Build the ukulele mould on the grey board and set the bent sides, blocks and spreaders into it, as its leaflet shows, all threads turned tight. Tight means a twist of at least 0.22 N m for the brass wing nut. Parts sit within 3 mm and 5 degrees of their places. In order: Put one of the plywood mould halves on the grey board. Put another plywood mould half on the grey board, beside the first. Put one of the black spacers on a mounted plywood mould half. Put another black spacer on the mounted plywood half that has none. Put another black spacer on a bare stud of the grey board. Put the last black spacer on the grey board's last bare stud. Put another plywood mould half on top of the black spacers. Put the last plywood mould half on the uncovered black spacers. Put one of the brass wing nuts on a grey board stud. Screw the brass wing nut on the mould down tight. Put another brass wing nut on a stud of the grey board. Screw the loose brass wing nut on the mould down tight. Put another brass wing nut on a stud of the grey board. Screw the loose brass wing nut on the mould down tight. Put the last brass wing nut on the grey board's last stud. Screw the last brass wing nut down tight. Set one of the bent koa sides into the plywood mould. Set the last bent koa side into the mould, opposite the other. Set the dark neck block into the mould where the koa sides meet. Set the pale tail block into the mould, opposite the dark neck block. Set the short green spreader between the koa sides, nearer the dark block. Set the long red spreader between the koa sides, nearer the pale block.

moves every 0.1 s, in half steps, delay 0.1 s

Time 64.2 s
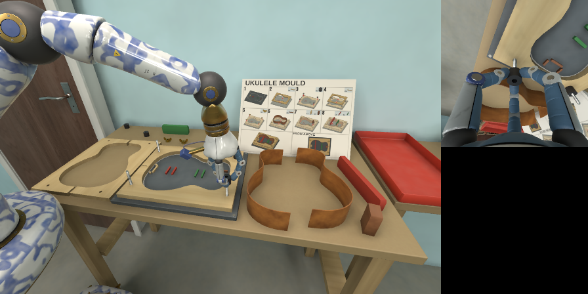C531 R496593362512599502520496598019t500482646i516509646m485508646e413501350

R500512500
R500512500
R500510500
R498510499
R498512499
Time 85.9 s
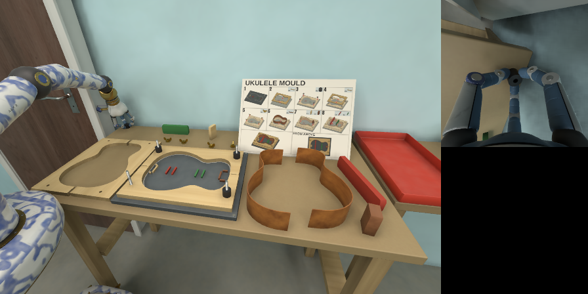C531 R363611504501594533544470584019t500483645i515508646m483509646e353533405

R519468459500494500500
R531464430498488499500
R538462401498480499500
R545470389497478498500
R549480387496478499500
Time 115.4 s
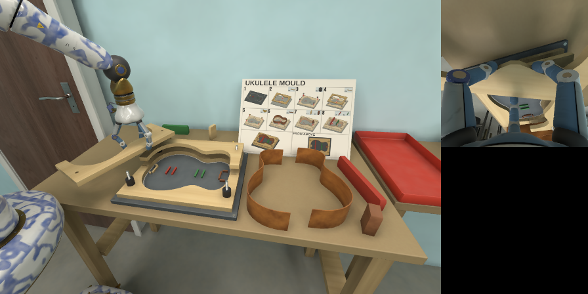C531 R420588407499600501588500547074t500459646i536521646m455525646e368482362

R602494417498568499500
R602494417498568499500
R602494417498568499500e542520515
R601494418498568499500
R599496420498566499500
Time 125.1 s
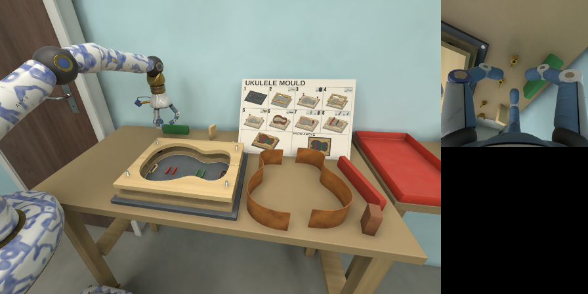C531 R429596462500600500525499597039t500472633i524514632m477513632e386520394

R500540500
R501548498500496500500
R501550498
R500550500
R500548500
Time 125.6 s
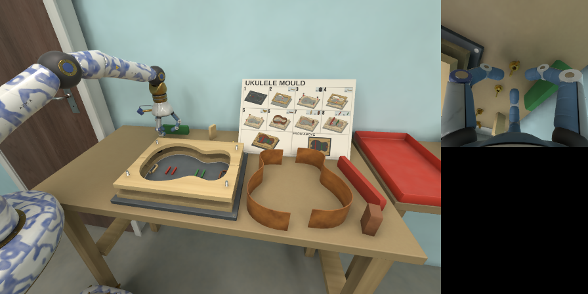C531 R429607462500600500523500597038t500473633i524514632m477513632e387525396

R500540500500498500500
R500532500
R500522500
R500514500
R500506500
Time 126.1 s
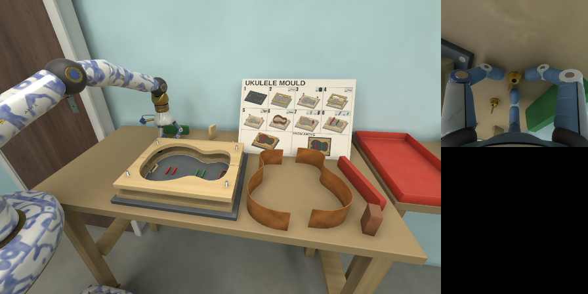C531 R429616462500600500522500598038t500473633i524514632m477513632e387528397

hold
hold
Rt500505500i496498500m504498500
hold
hold
Rt500503500i496498500m504498500
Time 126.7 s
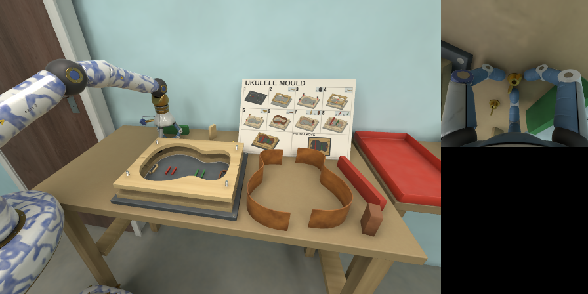C531 R429616462500600500522500598033t500476632i521512632m479512632e387528397

R500500500i496498501m504498501
Rt500502501
Rt500503500i496498500m504498500
Rt500504500i496497500m504498500
Rt500504500i496497500m504497500
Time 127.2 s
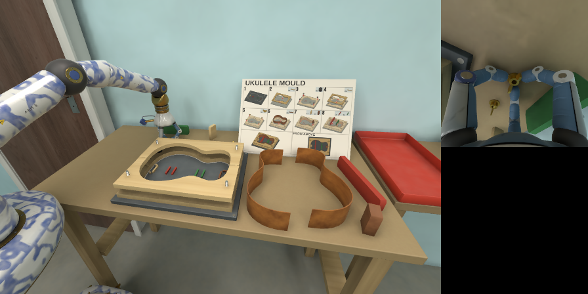C531 R429616462500600500522500598023t500480633i517510633m484510633e387528397

Rt500504500i496497500m504498500
Rt500499500i501500500m504497500
Rt500501498i498498498m502499498
Rt500504497i494496496m505497496
Rt500507496i490495494m508495494
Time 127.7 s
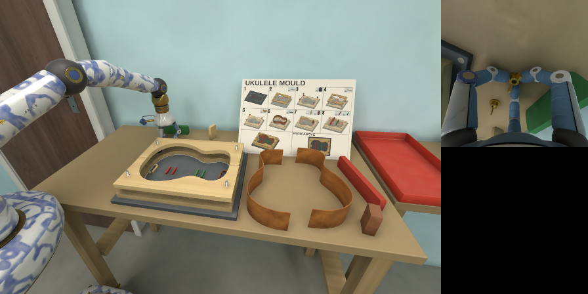C531 R429616462500600500522500598018t500481633i515508633m487507633e387528397

Ri490495494
Rm509495494
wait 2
R500488500
R501472498
R500448493
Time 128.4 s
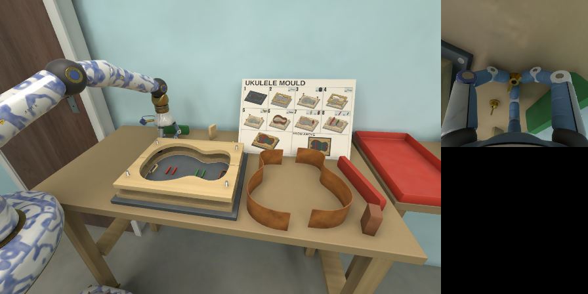C531 R429615462500600500522500598017t500482633i515508633m487507633e387528397

R498428483
R496422459t500506497i492495495m508496495
R496426434t500505497i493496495m507497495
R494440407499498502500t500506497i492495495m508496495
R490454389t500507496i491495494m509496494
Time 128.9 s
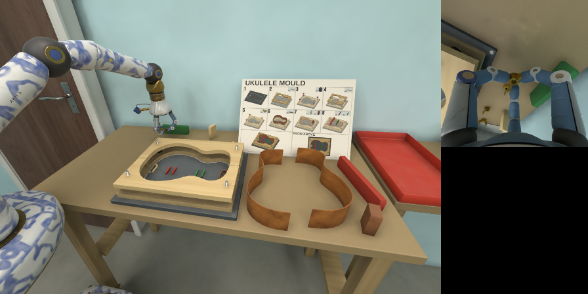C531 R429599454500600501522499598017t500482633i514508633m487507633e384512390

R487468379m509495494e469412428
R485476375497498500500i491494494
R482484373
R482490370
R480494371
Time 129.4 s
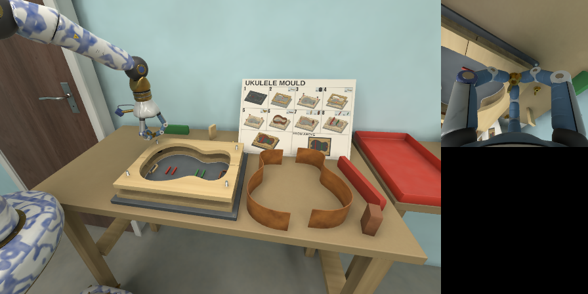C531 R425591423500600501520499598017t500482633i514508633m487507633e377489370

R480498371496498502500
R481500374
R481502377
R483508394
R488514417
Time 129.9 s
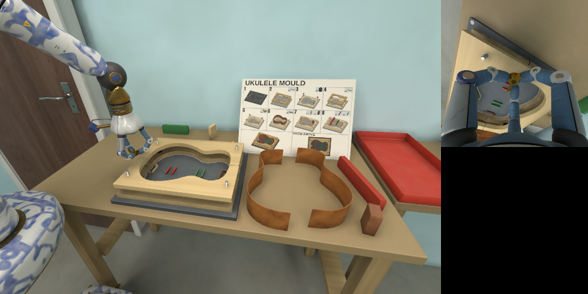C531 R420591391500600500519500598017t500482633i515508633m487507633e371478350

R493516450
R495514476
hold
hold
R500500500
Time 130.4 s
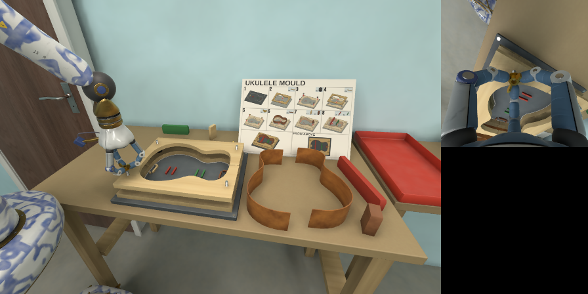C531 R418594379500600500519500598017t500482633i515508633m487507633e370476344

hold
hold
R500502500499498502500
R503502500
R503504500499500502500
R503506500498500503500
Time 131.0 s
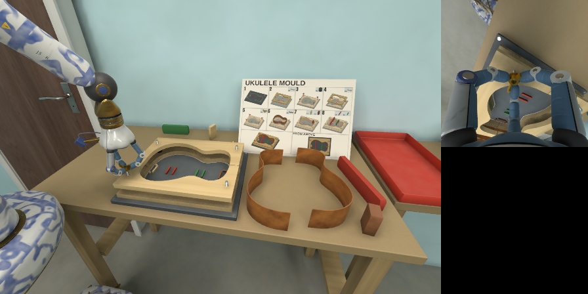C531 R418594379499600499518502598017t500482633i515508633m487507633e370476345

R500508500
R500508500
R500506500
R500506500
R500508500
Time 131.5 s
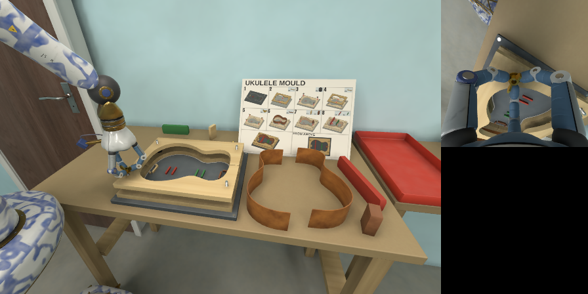C531 R419596379498600498518503598017t500482633i515508633m487507633e372477347

R500508500
R500508500
R500508500
R500506500
R501504498
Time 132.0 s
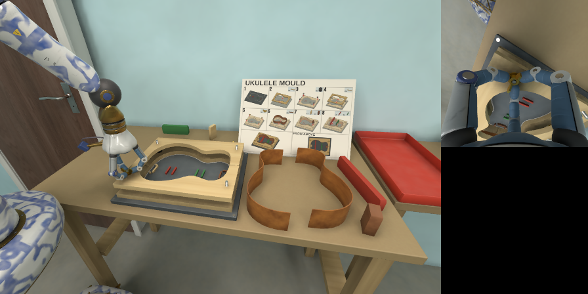C531 R418598379497600498518503598017t500482633i515508633m487507632e373478348

hold
hold
R501504498500546500500
R501504498500592500500
R500504500500614500500
R498504499500616500500
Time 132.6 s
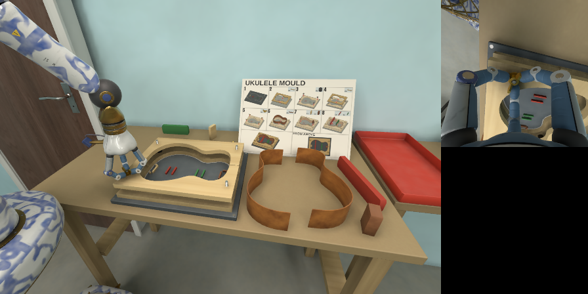C531 R419598378497600500564503577017t500482633i515508633m487507632e372478349

R498504499500616500500
R498504499500616500500
R499504502500616500500
R499502502500616500500
R499502502500614500500
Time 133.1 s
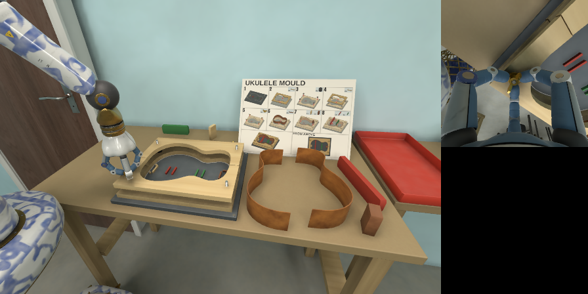C531 R418599378497600503600503494017t500482633i515508633m487507632e370478350

R499502502500614500500e481502518
R499502504500616500500
R499502504500616500500
R501502506500616500500
R502502504500616500500
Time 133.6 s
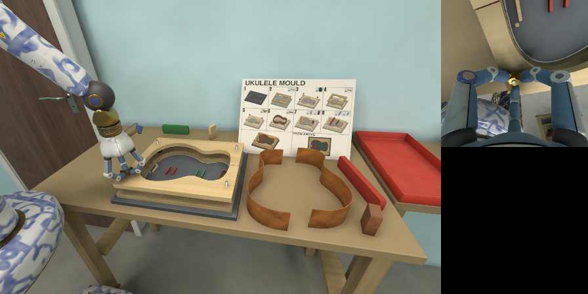C531 R418599378500600504547504412017t500482633i515508633m487508632e365478354

R502502504501616498500
R502502504501608498500
R504502505500570500500
R504502505500528500500
hold
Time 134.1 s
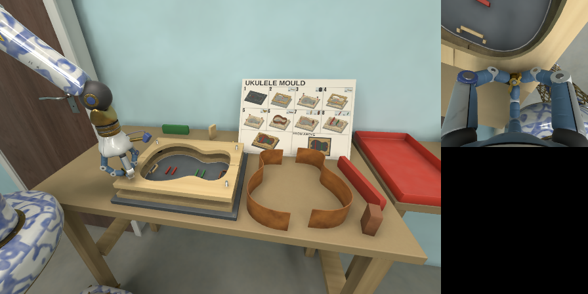C531 R418599378503600503467504406017t500483633i515509633m487508633e359480360

R503502502
R502500501500500500500
hold
hold
hold
R500500500
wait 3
Rt500507495m508495495
R503502502t500503498i495497498m504497498
R503500502t500499500i500500501m500500501
